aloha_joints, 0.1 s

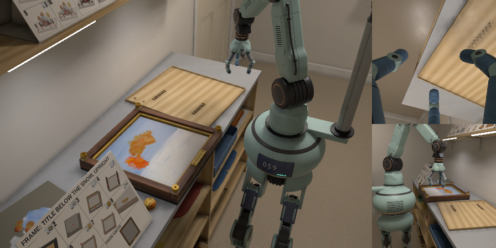R joints 136 19 119 6 47 -44, -302 -293 239, 0 0 -100, -10 -99 0, 85, tips 0 -51 147, 43 25 146, -44 25 147. Torso joints 299. Base. Camera 1312 150 1110, -74 -32 -59, -41 91 1
[2.367, 0.328, 2.077, 0.108, 0.814, -0.771, 0.60, 0.000, -0.051, 0.147, 0.043, 0.025, 0.146, -0.044, 0.025, 0.147, 0.299, 0.000, 0.000, 0.000]

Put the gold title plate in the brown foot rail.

done
